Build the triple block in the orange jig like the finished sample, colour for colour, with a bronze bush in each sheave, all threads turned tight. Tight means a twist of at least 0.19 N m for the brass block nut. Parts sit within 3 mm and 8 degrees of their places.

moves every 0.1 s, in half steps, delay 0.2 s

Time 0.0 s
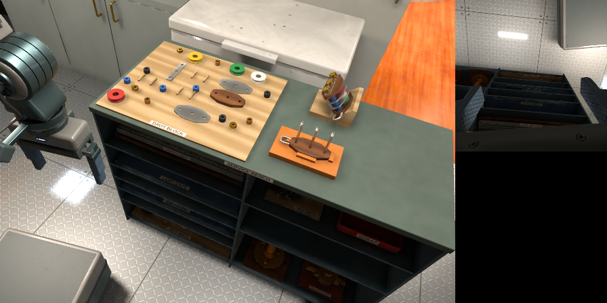C550 R433628343500600500402500522110e361522361

hold
B500500498
B500500492
B500500482
B500500472
B500500464
R499500498 B500500457
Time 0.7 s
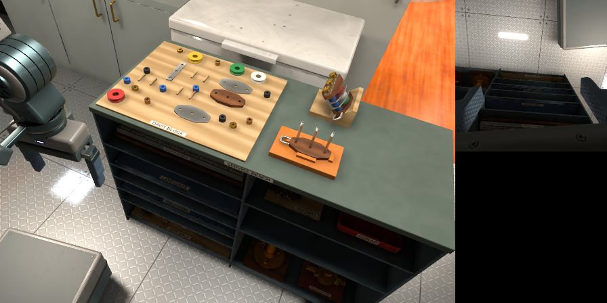C550 R433628339500600500403500525110e362522360

B500500450
B500500443
B500500437
B500500431
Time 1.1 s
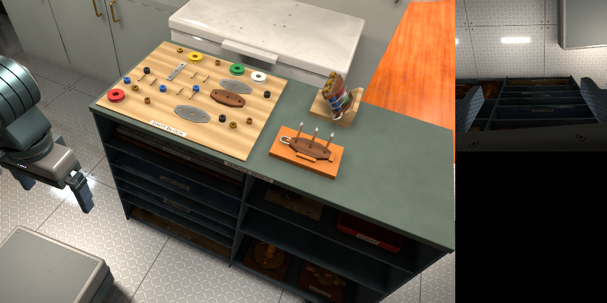C550 R431628325500600500407500538110e364522354

B500500426
R499500498 B500500422
B500500419
B500500416
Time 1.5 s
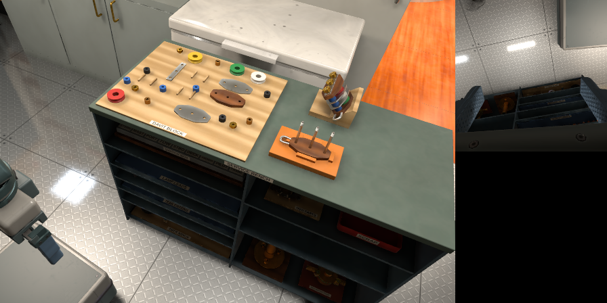C550 R425628304500600500417500556110e365522346

B500500415
B500500414
B500500415
B500500416
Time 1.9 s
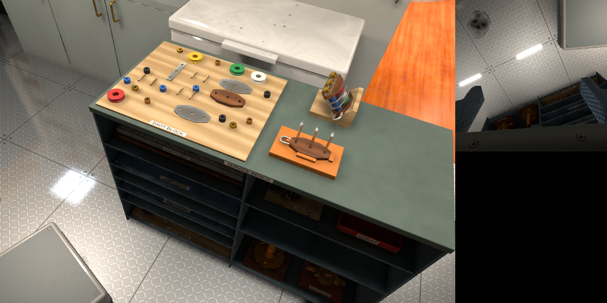C550 R412628281500600500433500574110e364522336

B500500418
B500500421
B500500425
B500500431
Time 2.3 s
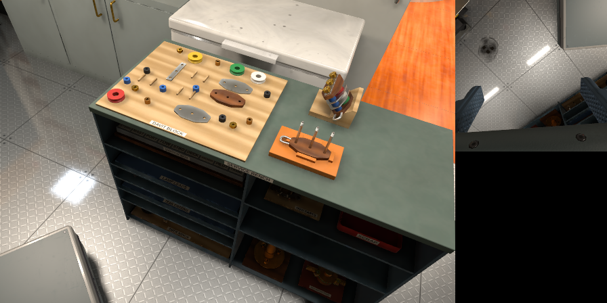C550 R394628262500600500453500588110e361522327

B500500436
B500500442
B500500449
B500500457
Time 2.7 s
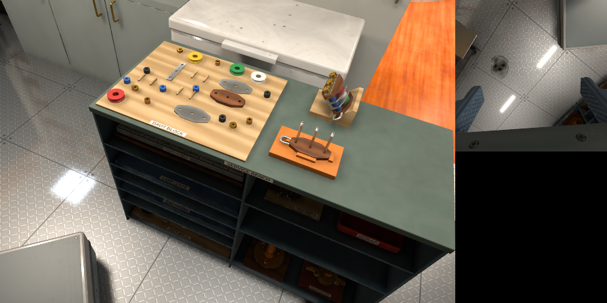C550 R376628250500600500472500596110e357522321

R503500501 B500500465
B500500473
B500500482
B500500491
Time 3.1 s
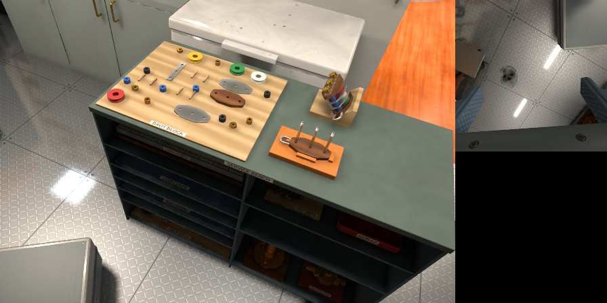C550 R364628244500600500484500599110e354522317

B503500493
B514500482
B527499464
B539498447
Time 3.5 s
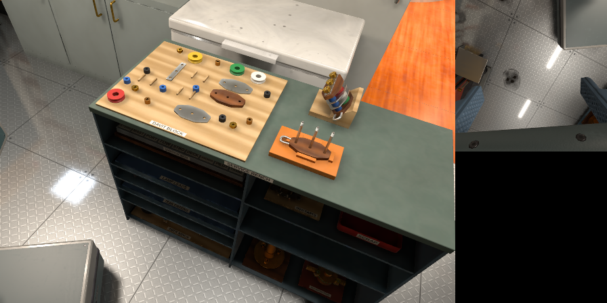C550 R362628243500600500487500599110e356522317

B545497439
B546497440
B540498448
B529499463
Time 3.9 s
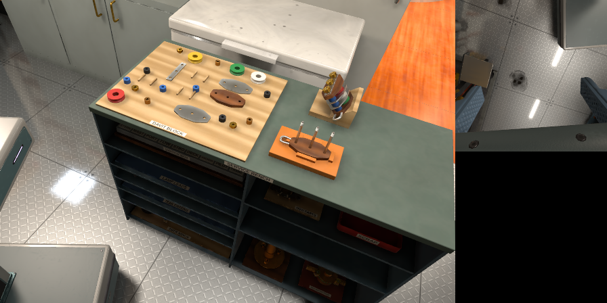C550 R362628240500600500503500600110e368522313

B515500481
B504500498
R498498501 B501500511
B504500519
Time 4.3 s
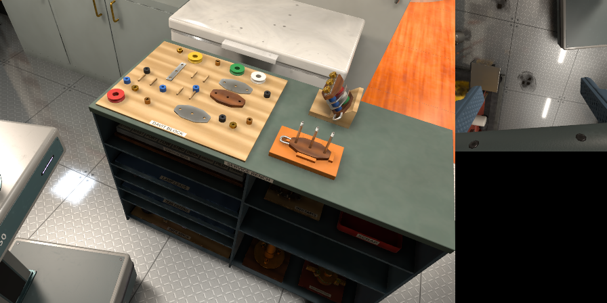C550 R363628237500600500512500599110e374522311

B508500527
B511500534
B514500541
R503500501 B516500548
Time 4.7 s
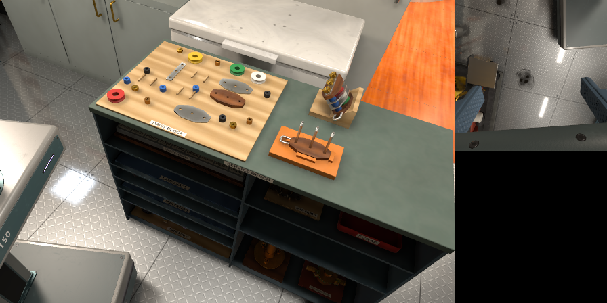C550 R371628238500600500506500600110e379522312

B518501555
B520501562
B522501567
B523501572
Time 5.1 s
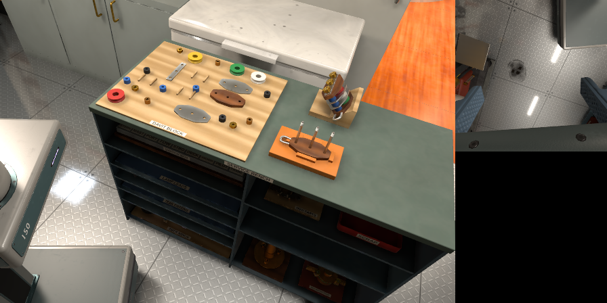C550 R394628241500600500492500600110e391522316

B525502578
B526502582
B527502584
B527502585
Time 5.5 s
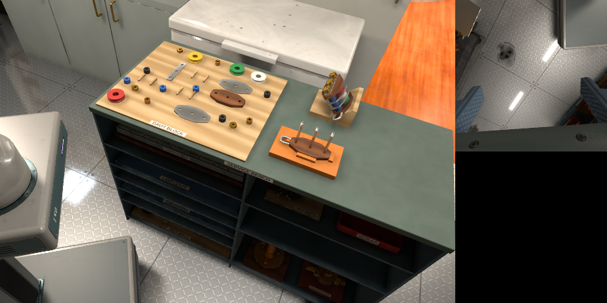C550 R425628252500600500471500596110e407522325

R500500500 B528502587
B528503587
B528503587
B527503585
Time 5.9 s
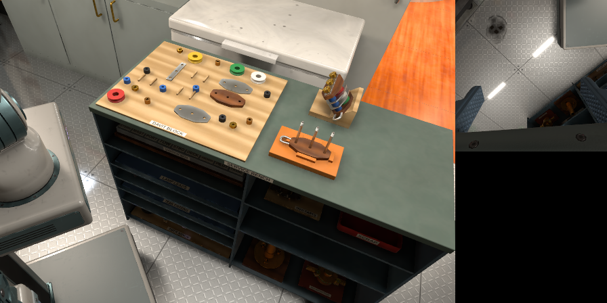C550 R457628273500600500448500585110e422522339

B527502581
B526502578
B525502575
B523502572
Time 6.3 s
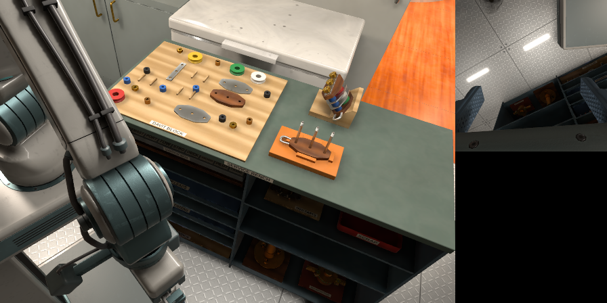C550 R483628300500600500429500570110e433522356

B522502565
B520502559
B518502553
B516501547
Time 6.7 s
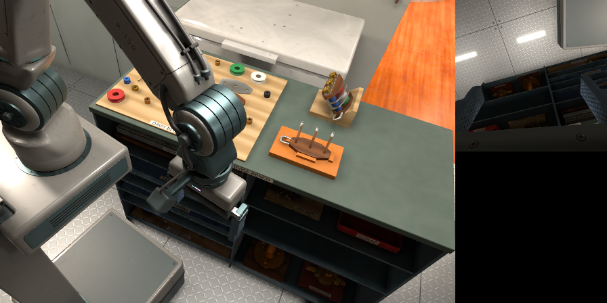C550 R500628328500600500416500554110e439522371

B513501540
R499500498 B511501533
B508501526
B506501517
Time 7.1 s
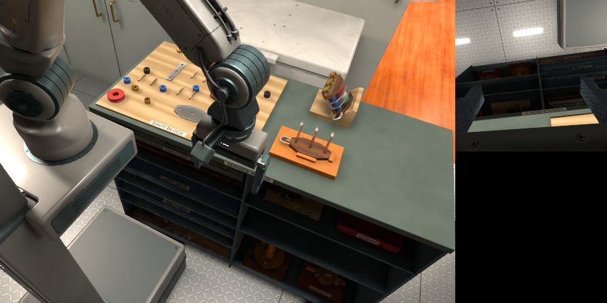C550 R507628348500600500409500542110e440522381

R499500498 B503501509
hold
hold
R505510518500508500500 B500500500
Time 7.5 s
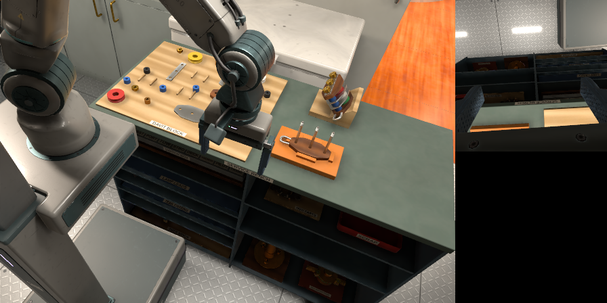C550 R508628354500600500407500538110e441522384

R508522538500520500460
R513534563500532500460
R517542579500540500460
R518550587500544500466
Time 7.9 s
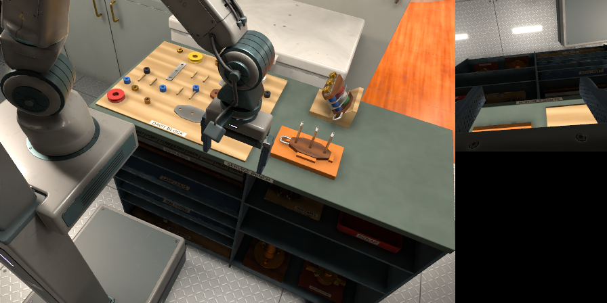C550 R509631359500600500412500547077e443523386

R520552591500546500500
R520550591500546500500
R518550592500548500500
R518550592499548498500
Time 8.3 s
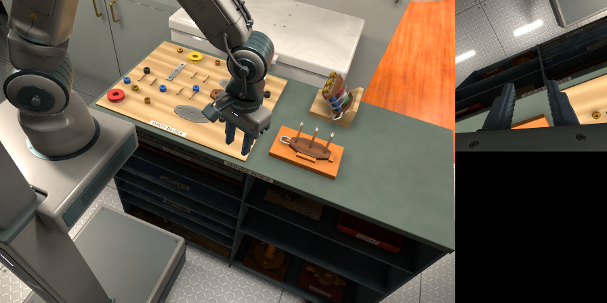C550 R513642378500600500431500573036e450526395

R520550591501546497500
R519550589502546499500
R521550588500548500500
R522550590500548500500
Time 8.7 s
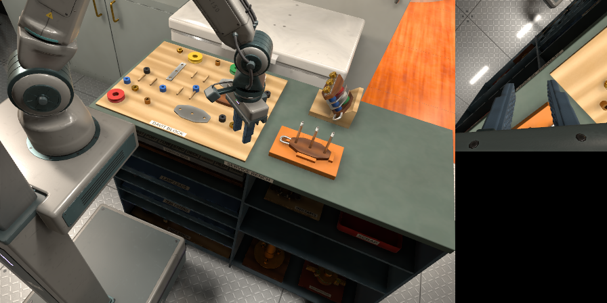C550 R517653397500600500460500592036e457532406

R519552594502546499500
R517552590501546497500
R519552589499546498500
R521554588500546500500
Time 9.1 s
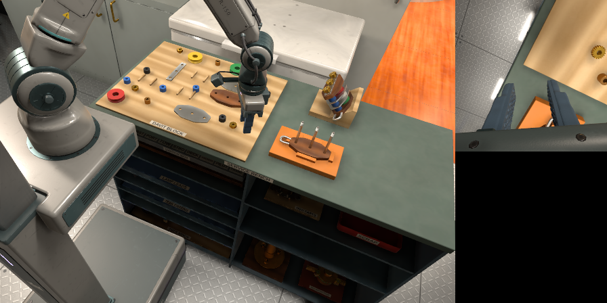C550 R521664417500600500494500600036e463541421

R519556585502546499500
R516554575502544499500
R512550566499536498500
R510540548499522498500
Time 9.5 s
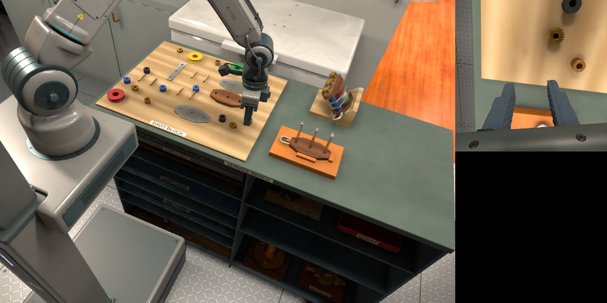C550 R525676435500600500528500596036e466553435

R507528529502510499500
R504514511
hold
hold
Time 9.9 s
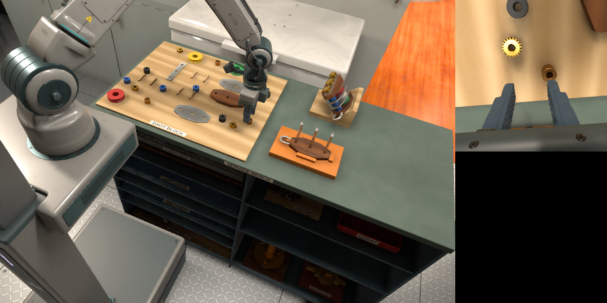C550 R526683444500600500541500591036e468560440

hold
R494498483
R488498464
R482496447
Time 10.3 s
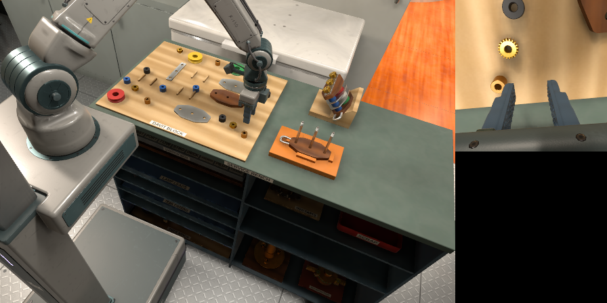C550 R526683444500600500541500591036e468559440

R480496441
R483500451
R489504466
R494504483
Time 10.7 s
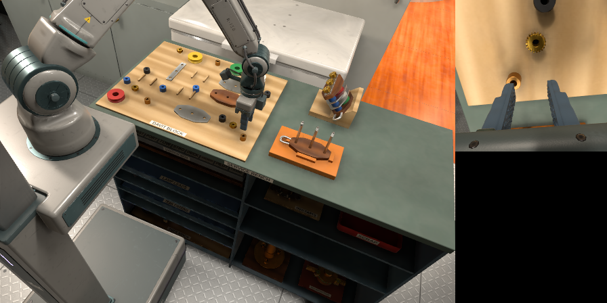C550 R523683434500600500541500591036e469555435

hold
R499500498
hold
R502504499
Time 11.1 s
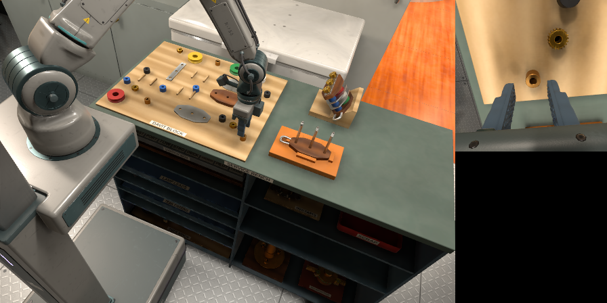C550 R522683430500600500541500591036e469554432

R503520503
R503536503
R501538502
R500530500
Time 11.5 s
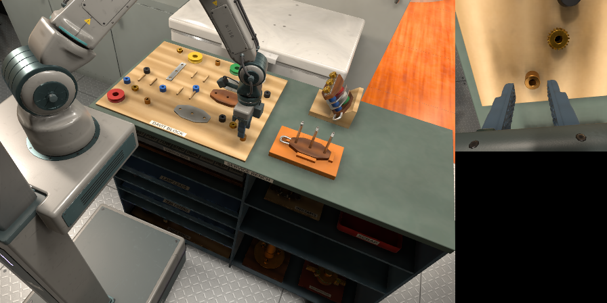C550 R522686430500600500541500591036e470555433

R501518502
hold
R500500500
R499498498500500500464
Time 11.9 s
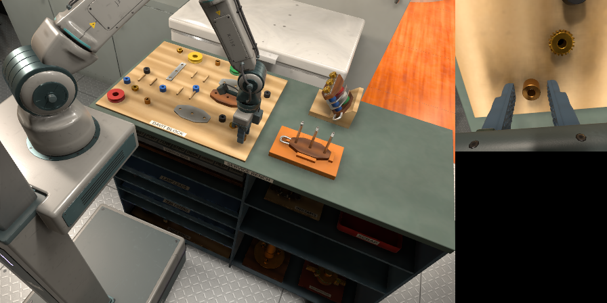C550 R522692430500600500541500591036e474560433

hold
R500500500
hold
R500496500
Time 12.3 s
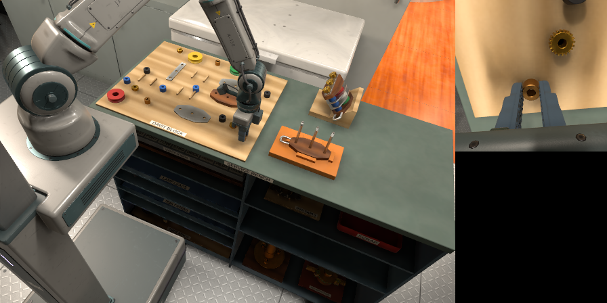C550 R522692430500600500541500591018e474560433

R500480500
R503458501
R516434498
R535416491e472470500
R557416487e485480495
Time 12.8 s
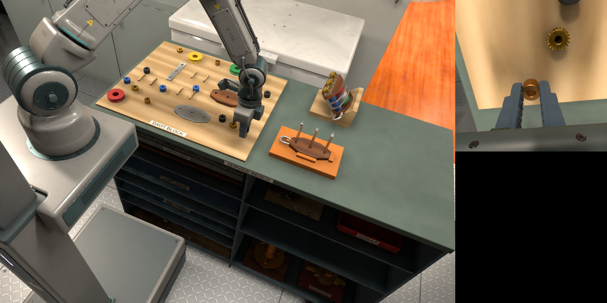C550 R524684430500600500541500591018e470555432

R571422484e503492486
R584430479
R588436479
R591444480
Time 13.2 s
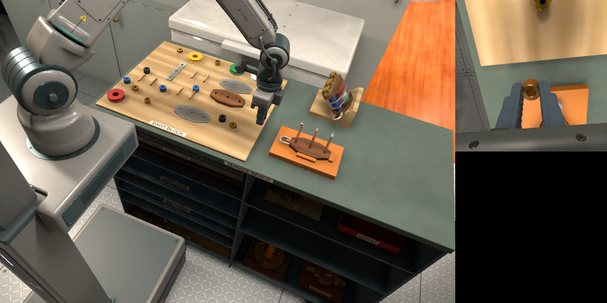C550 R538667427500600500541500591018e470553430

R595452479
R598468476
R596484476
R585500481
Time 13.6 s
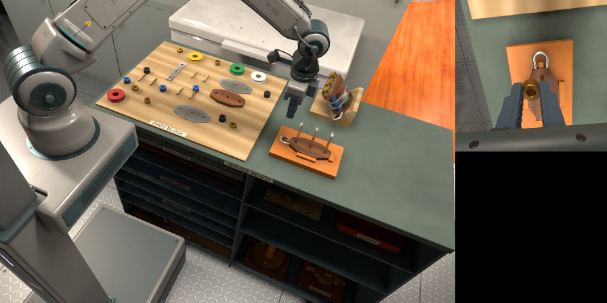C550 R558656422500600500541500591018e479560425

R567512485
R541520491
R520524497
R507516502
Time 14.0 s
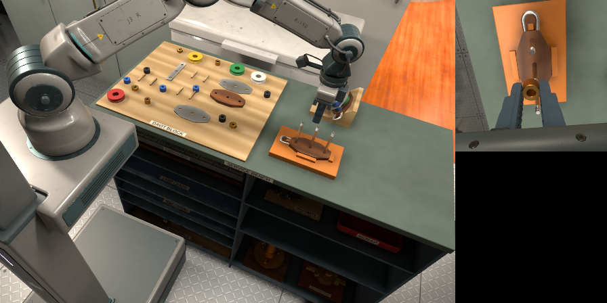C550 R573658419500600500541500591018e489572420

hold
hold
R499498498
hold
hold
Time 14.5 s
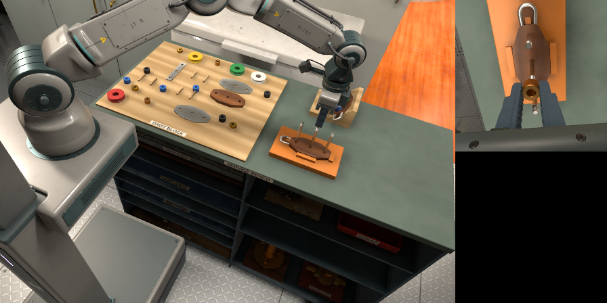C550 R573660419500600500541500591018e490574419

R501504502
R501510504
R501512502
R500510500
R500510500
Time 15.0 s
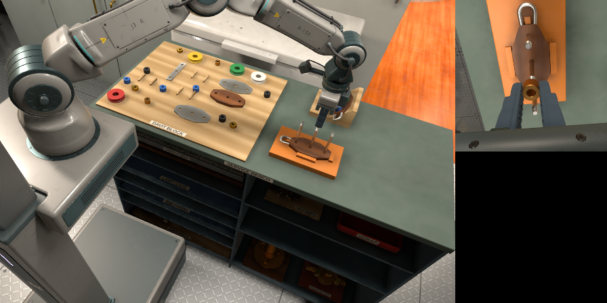C550 R574662419500600500541500591018e490575419

R500510500
R500506500
hold
hold
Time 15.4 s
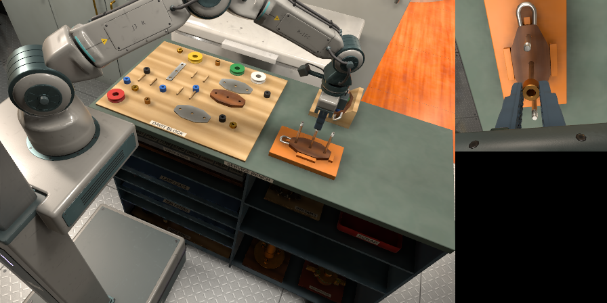C550 R574664419500600500541500591018e491576419

R500518500
R500538500
R500554500
R500558500
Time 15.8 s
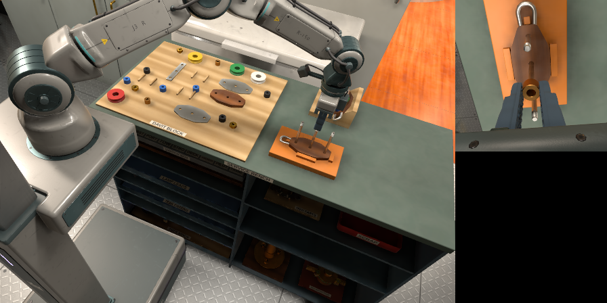C550 R574666419500600500541500591018e492578420

R500560500
R500560500
R500550500
R500536500498500501511
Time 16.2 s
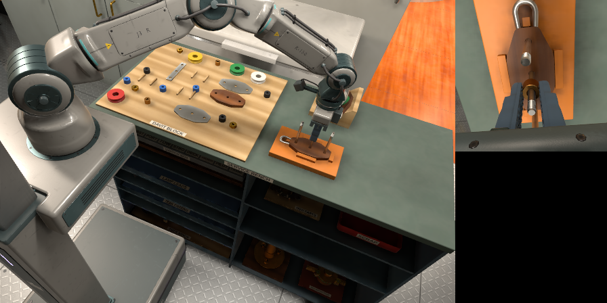C550 R574679419500600500541500591018e494585420

R500518500
R500506500
hold
R497496499
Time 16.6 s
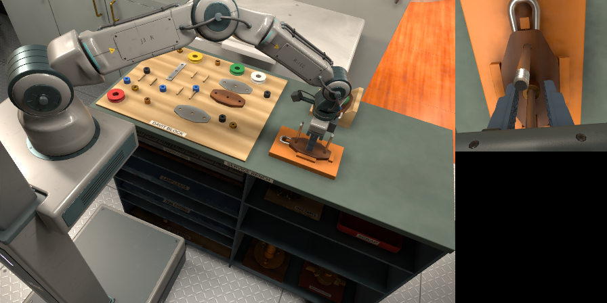C550 R574685419499600499541501591029e495589420

R500478500
R500456500
R500426500
R496406501
